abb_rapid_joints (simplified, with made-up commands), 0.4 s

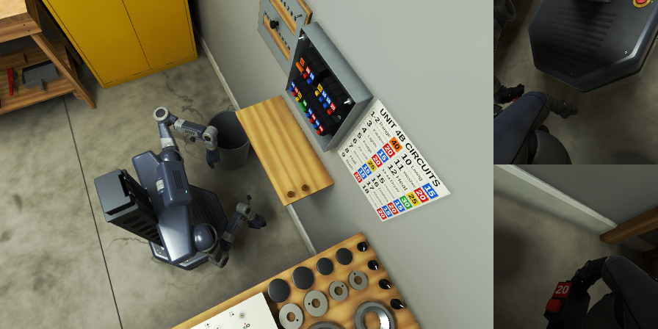R joints 58 15 -91 98 -17 -96 62, 395 -182 198, -22 -9 -97, 81 -57 -13, 68, tips 15 5 125, 24 88 125, 6 88 125, -10 42 56, -22 42 51. L joints 75 91 -79 122 110 -92 -70, 306 255 456, 21 33 -92, 43 81 39, 96, tips 15 13 123, 24 -101 126, 6 -106 125, -10 -40 66, -22 -39 60. Torso joints 28. Base. Camera 141 -443 1989, 20 34 -92, 90 -44 3
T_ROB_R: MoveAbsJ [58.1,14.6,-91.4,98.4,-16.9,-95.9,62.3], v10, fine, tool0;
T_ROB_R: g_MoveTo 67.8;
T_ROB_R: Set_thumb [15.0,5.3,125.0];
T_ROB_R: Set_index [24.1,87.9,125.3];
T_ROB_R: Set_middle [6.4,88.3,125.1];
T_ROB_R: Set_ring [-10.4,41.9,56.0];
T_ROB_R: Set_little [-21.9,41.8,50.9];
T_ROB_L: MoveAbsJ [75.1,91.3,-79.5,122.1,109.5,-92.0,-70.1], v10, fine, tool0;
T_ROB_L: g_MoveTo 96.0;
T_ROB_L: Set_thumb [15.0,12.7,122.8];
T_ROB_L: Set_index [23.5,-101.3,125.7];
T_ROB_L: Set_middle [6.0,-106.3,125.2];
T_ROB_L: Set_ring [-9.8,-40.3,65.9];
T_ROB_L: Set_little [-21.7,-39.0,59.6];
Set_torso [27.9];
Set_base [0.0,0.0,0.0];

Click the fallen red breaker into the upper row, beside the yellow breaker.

T_ROB_R: MoveAbsJ [77.1,19.6,-117.7,113.8,-9.2,-97.1,70.3], v300, fine, tool0;
T_ROB_R: g_MoveTo 52.8;
T_ROB_R: Set_thumb [21.8,71.7,97.9];
T_ROB_R: Set_index [20.9,52.2,118.7];
T_ROB_R: Set_middle [5.2,54.6,115.1];
T_ROB_R: Set_ring [-10.6,42.2,55.7];
T_ROB_R: Set_little [-21.4,41.7,50.8];
T_ROB_L: MoveAbsJ [75.0,91.4,-79.2,122.0,109.8,-92.2,-70.0], v10, fine, tool0;
T_ROB_L: Set_thumb [14.9,12.8,123.1];
T_ROB_L: Set_index [23.8,-105.5,123.9];
T_ROB_L: Set_middle [6.0,-106.4,125.2];
T_ROB_L: Set_ring [-9.9,-40.5,66.1];
T_ROB_L: Set_little [-21.5,-39.0,59.7];
Set_torso [26.8];
Set_base [-0.1,0.0,0.0];
